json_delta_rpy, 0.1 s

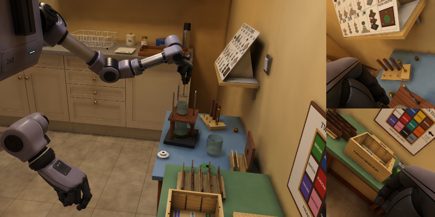R 346 -285 251, 2 -5 -100, 100 2 2, 24, tips 15 27 125, 22 66 125, 5 66 125, -11 40 66, -27 38 60. L 609 537 346, 1 -4 -100, -53 -85 3, 2, tips 15 -37 124, 21 -51 125, 5 -56 126, -12 -43 56, -28 -40 51. Base. Camera 620 -838 792, -8 91 -40, 99 11 5

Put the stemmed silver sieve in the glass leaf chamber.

{"right": {"grip": 0.24}, "left": {"position": {"x": -0.7, "y": 3.4, "z": -9.6}, "rotation": {"roll": 0.5, "pitch": 0.6, "yaw": 0.4}, "grip": 0.00}}
